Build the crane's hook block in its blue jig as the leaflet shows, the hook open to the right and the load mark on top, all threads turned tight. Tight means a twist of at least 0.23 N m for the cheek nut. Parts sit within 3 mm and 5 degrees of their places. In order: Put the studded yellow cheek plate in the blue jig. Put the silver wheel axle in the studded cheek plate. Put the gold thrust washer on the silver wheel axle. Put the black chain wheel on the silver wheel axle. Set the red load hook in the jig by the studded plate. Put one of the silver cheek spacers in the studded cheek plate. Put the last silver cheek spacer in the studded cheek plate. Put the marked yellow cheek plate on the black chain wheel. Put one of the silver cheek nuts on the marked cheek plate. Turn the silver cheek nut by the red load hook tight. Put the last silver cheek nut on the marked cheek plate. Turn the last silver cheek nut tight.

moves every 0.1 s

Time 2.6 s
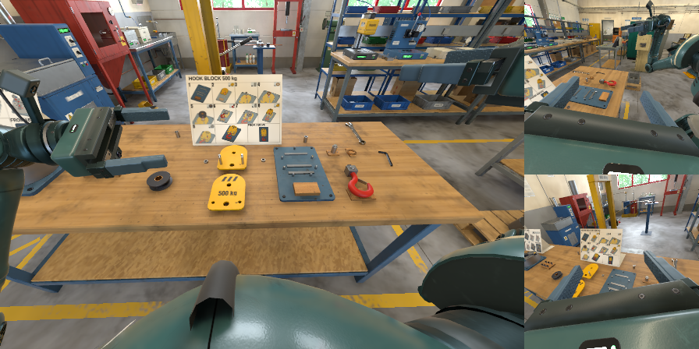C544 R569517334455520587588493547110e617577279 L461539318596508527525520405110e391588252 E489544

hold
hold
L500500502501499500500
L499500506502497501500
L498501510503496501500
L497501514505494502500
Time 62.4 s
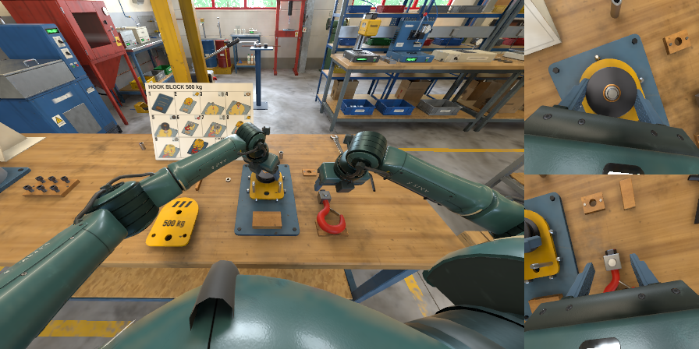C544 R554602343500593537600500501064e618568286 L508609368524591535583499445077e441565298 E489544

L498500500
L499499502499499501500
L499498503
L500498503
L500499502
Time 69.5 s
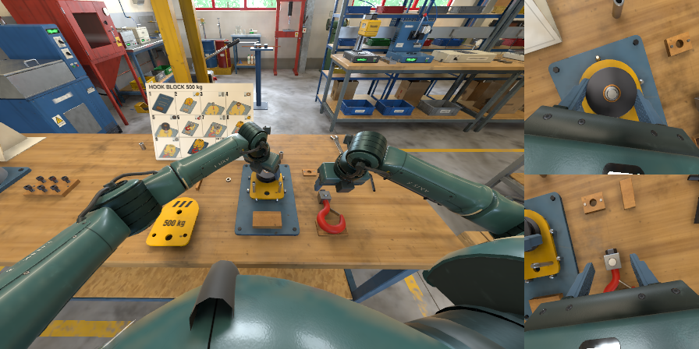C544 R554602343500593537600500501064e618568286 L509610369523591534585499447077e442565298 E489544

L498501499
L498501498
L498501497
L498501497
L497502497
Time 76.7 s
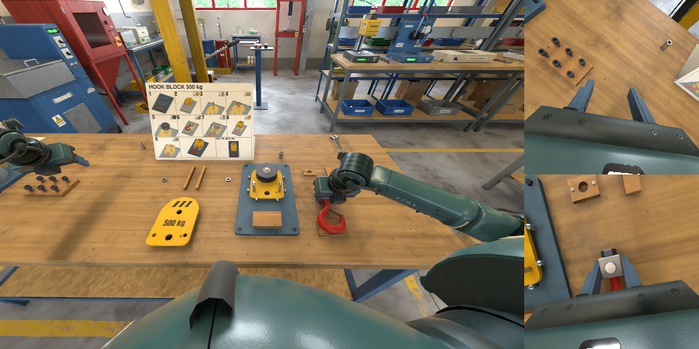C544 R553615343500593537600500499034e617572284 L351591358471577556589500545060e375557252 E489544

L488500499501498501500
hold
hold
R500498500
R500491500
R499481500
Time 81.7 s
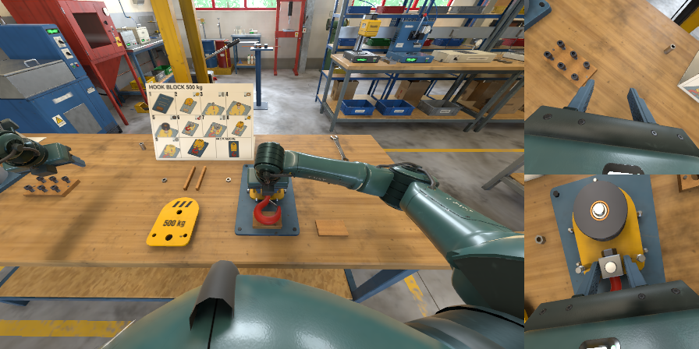C544 R506611348500592538600500501041e580570315 L349591358470577557589501547060e375557252 E489544

R500501500499500500500
R500496500
R500486500
R500475500
R500467500500499500500
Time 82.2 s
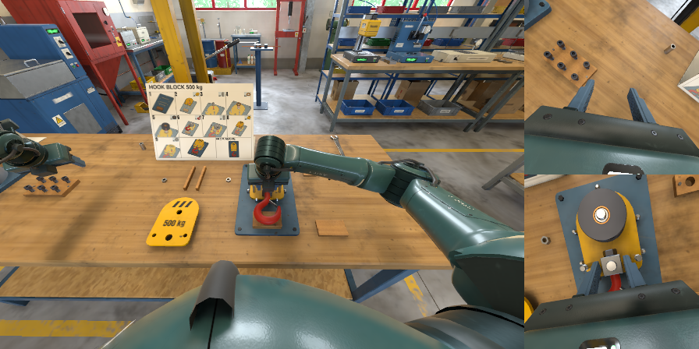C544 R506606348500593537600500501041e580568316 L349591357470577556589501547060e375557252 E489544

R502465509501496500519
R508470526502490500500
R513480542502487501500
R515490550502488501500
R516496553502489501500
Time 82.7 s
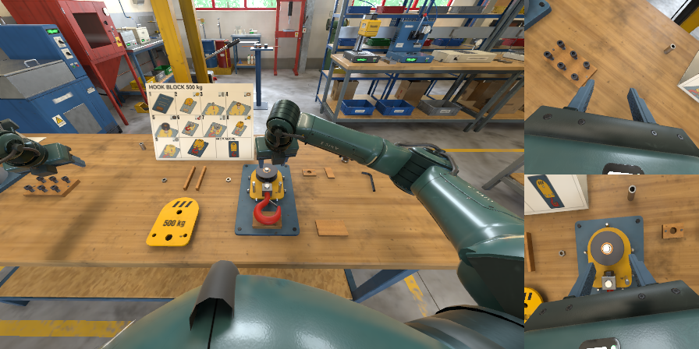C544 R511593363493592539598500518060e584560317 L349591357470577557589501547060e375557252 E489544

R516499553502490500500
R516501553502490500500
R516502553503490501500
R515507551503490501500
R514517546502491501500
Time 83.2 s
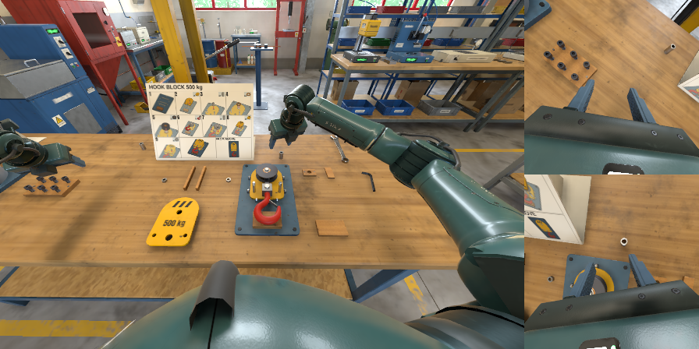C544 R519594391484590540593501536060e582557319 L349591357470577556589501547060e375557252 E489544

R510522534502494500500
R506521518502497500500
R502516506501499500500
R501511502
R500506501
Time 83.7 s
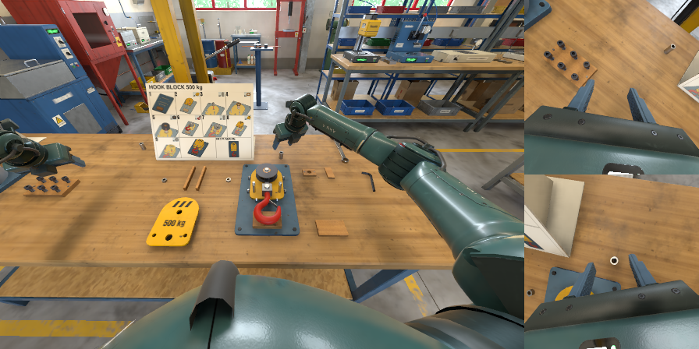C544 R522603401481589541591500541060e578559319 L349591357470577556589501547060e375557252 E489544

R499503500
hold
hold
R500500500
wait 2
R500507503500501500476
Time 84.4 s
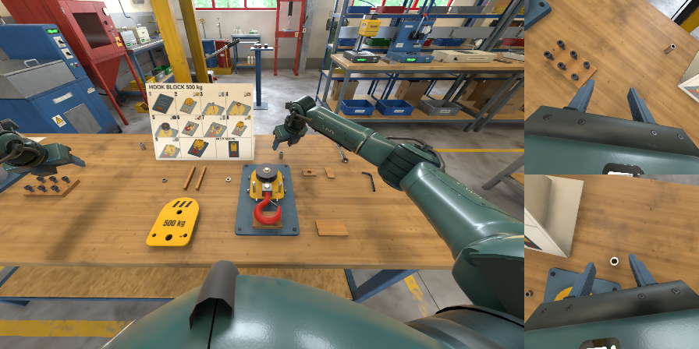C544 R522604401481589541591500541060e578559319 L349591358470577557589501547060e375557252 E489544

R500514505
R500519504
R500519502
R501517501
R500512501
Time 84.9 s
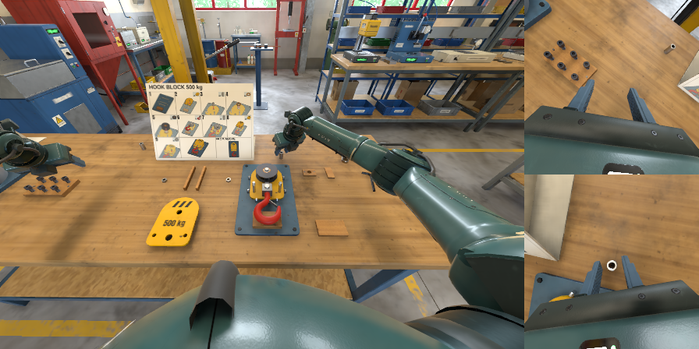C544 R522613403482589541592500540036e575562319 L349591357470577556589501547060e375557252 E489544

R500507500
hold
hold
R500499500500500500477
hold
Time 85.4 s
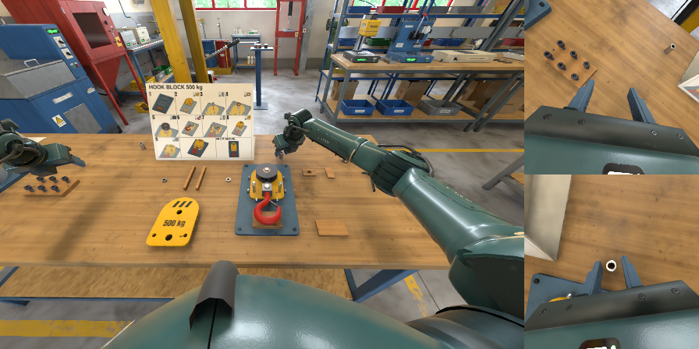C544 R522614403482589541592500540030e575563319 L349591357470577556589501547060e375557252 E489544

hold
hold
hold
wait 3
R500490500
R499479499500498500500
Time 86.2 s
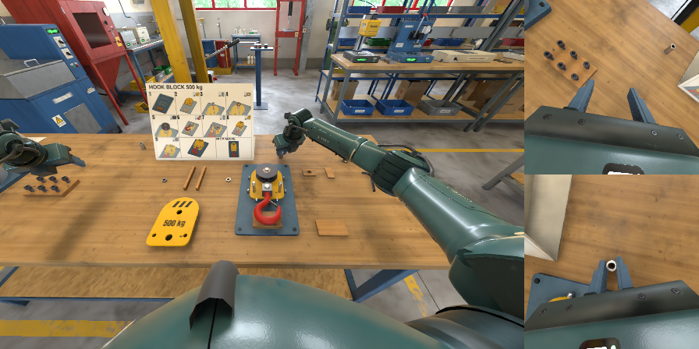C544 R522613403482589541592500540017e575563319 L349591357470577556589501547060e375557252 E489544

R497464495500494500500
R495456488500490500500
R491458476500489500500
R487467464499489500500
R483480454499489500500
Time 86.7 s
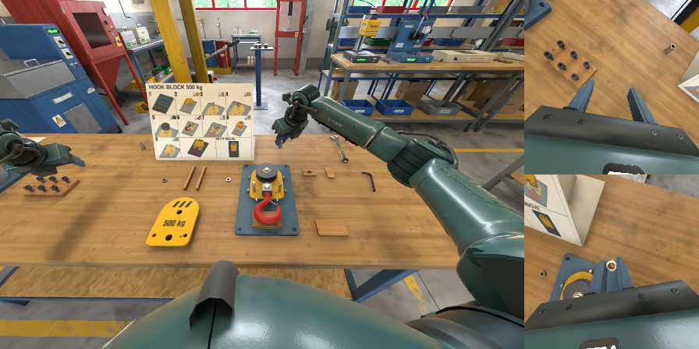C544 R518593393476589538584500554017e583556318 L349591358470577557589501547060e375557252 E489544

R481491450499490500500
R481499449499491500500
R483501452499492500500
R487501463499494500500
R491501475499496500500
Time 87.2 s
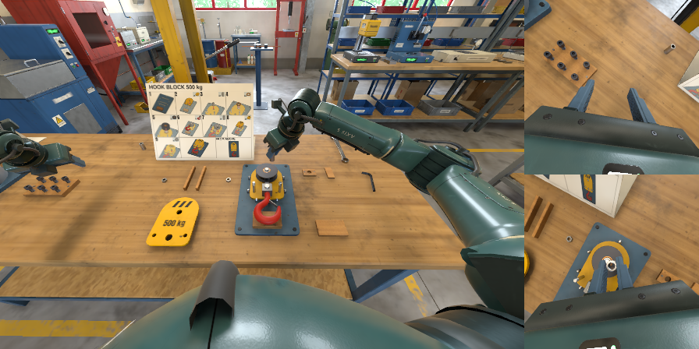C544 R510590370470590533575500566017e590558315 L349591358470577557589501547060e375557252 E489544

R495502487
hold
hold
hold
B500501498
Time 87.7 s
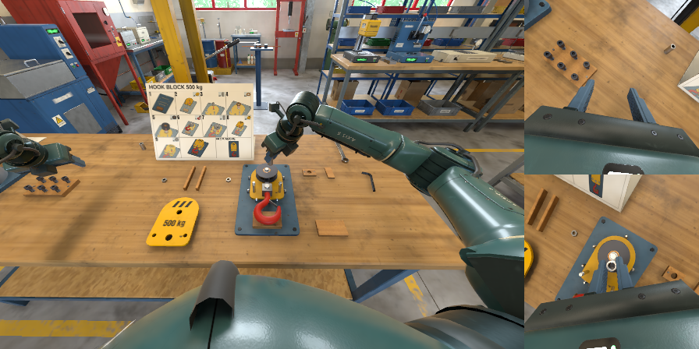C544 R508591365470590532573501568017e590558315 L349591357470577556589501547060e375557252 E489544

B500505494
B499511487
B499517480
B499522473
B500527467
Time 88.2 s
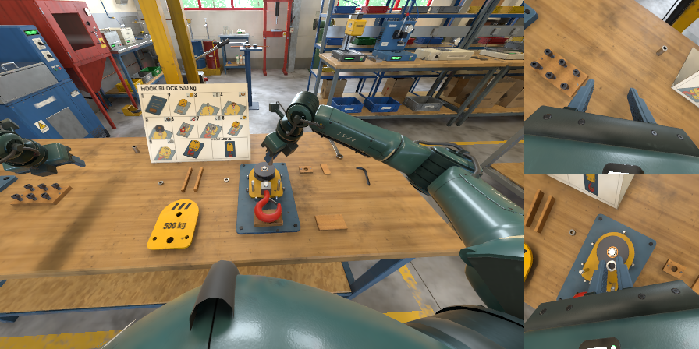C544 R508591365470590532573501568017e591559316 L349591357470577556588501547060e376557251 E489544

B500530463
B499533460
B499535457
B499536455
B500536455
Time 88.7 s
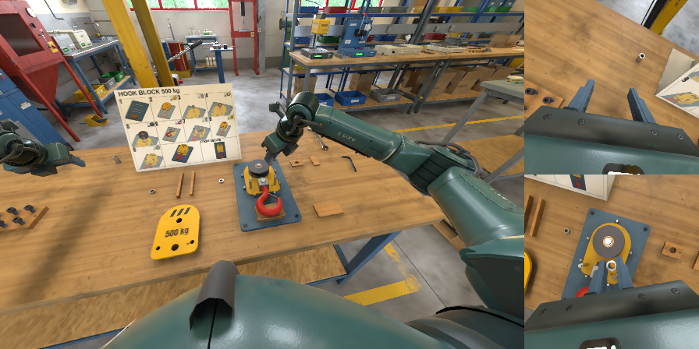C544 R508591365470590532573501568017e591559317 L349591358470577556588501547060e376557251 E489544

B500536456
B500534459
B499531462
B499527466
B499523471
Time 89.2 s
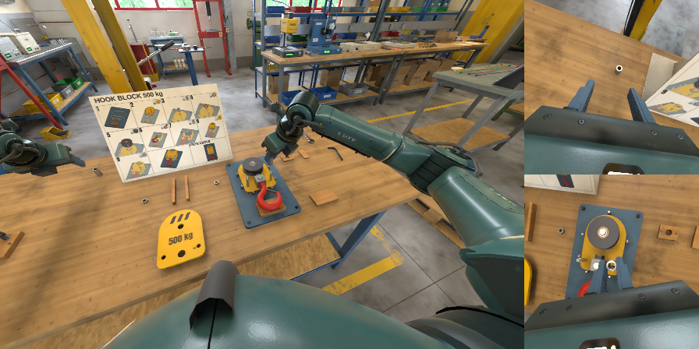C544 R508591365470590532573501568017e591559316 L349591358470577556588501547060e376557251 E489544

B500518477
B500513484
B500507491
hold
hold
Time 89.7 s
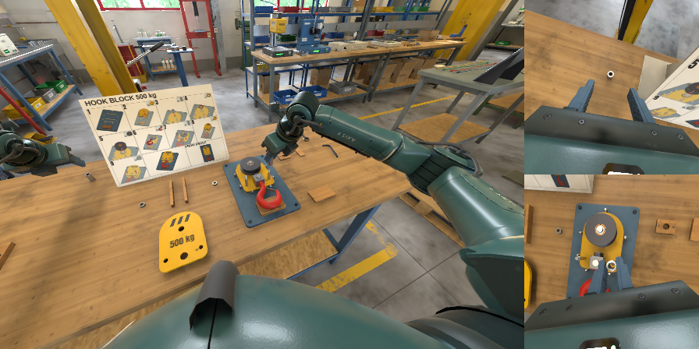C544 R508591365470590532573501568017e590559315 L349591358470577556589501547060e375557253 E489544

hold
hold
hold
R499504500
R499508500
R499508499
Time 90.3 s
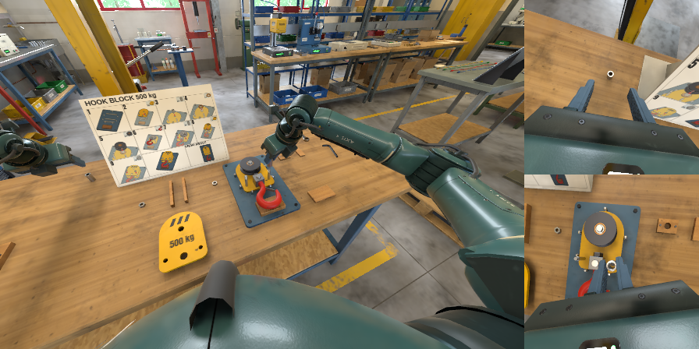C544 R508593365470590532573501568017e590559314 L349591357470577556589501547060e375557252 E489544

R499504499
R500502500500499500500
R500501500
hold
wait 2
R500502500
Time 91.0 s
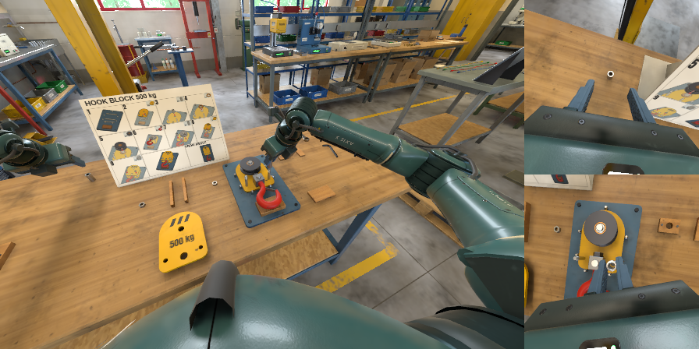C544 R508594365469590532573501569017e590560314 L349591357470577556589501547060e375557252 E489544

R500504500
R499505500
R499505500
R499506499
R500506500
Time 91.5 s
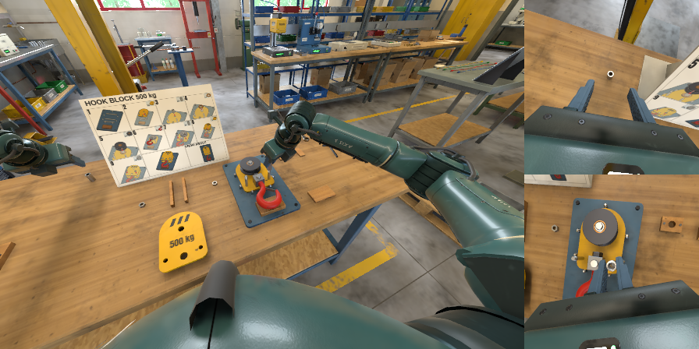C544 R508596365469590532573501569017e590561314 L349591357470577556589501547060e375557252 E489544

R500505500
R500506500
R500506500
R500506500
R500506500
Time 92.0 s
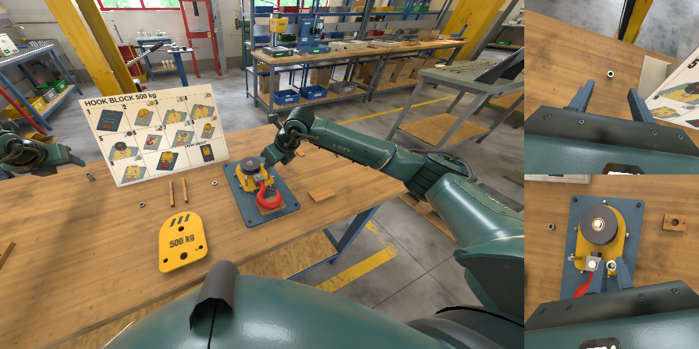C544 R508600365469590532573501569017e590562313 L349591357470577556589501547060e375557252 E489544

R500506500
R500505500
R500505500
R501506500
R501506500
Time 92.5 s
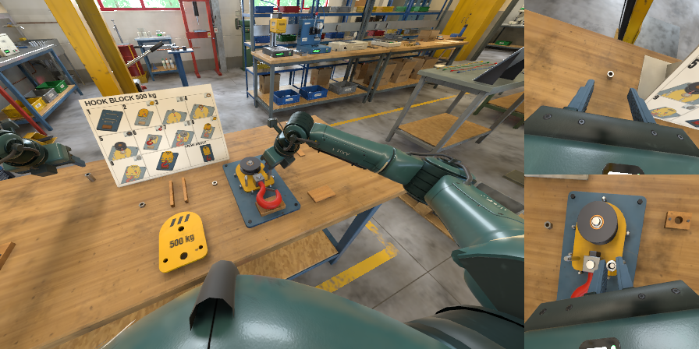C544 R508603365469590532573501569017e590564313 L349591357470577556589501547060e375557252 E489544

R500506500
R500506500
R500506500
R500505500
R500505500
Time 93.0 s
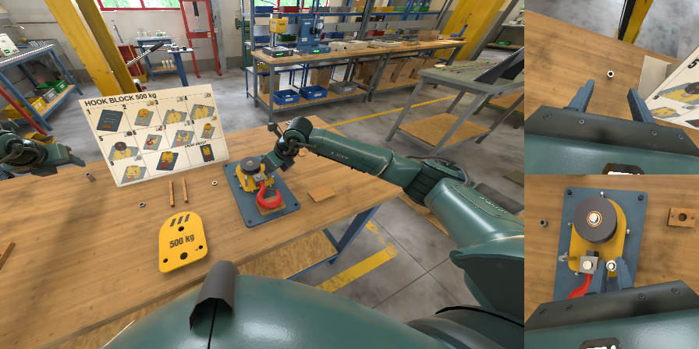C544 R508606365469590532573501569017e591565312 L349591357470577556589501547060e375557252 E489544

R500506500
R500506500
R500506500
R500505500
R500505500
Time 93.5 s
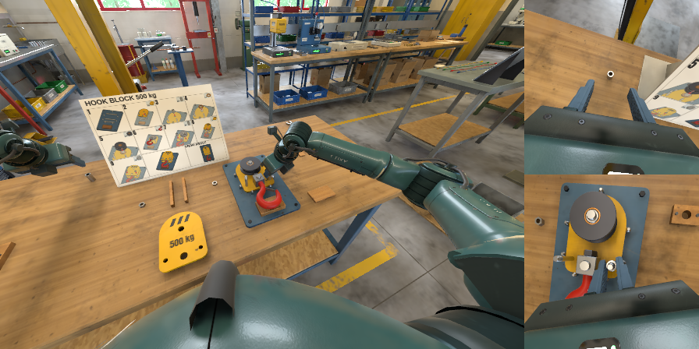C544 R508608365469590532573501569017e590566312 L349591358470577557589501547060e375557253 E489544

R500507499
hold
R500501500500500500500
R500501500499500500500
hold
